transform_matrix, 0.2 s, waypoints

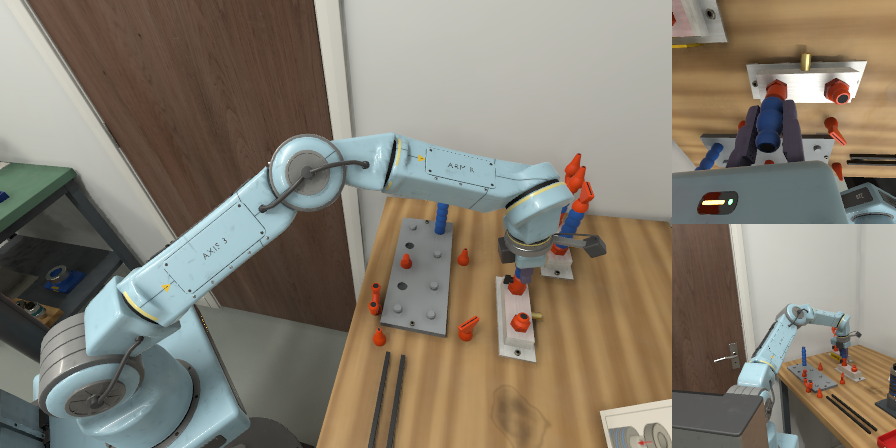R 716 -252 97, 15 -12 -98, -66 -75 -1, 25. Camera 263 -406 633, 35 64 -69, 81 -57 -12
matrix: 0.739 -0.657 0.149 0.716 -0.646 -0.754 -0.121 -0.252 0.192 -0.007 -0.981 0.097; gripper: 0.025

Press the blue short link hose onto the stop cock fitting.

matrix: 0.744 -0.656 0.128 0.717 -0.645 -0.754 -0.121 -0.251 0.175 0.007 -0.984 0.074; gripper: 0.000
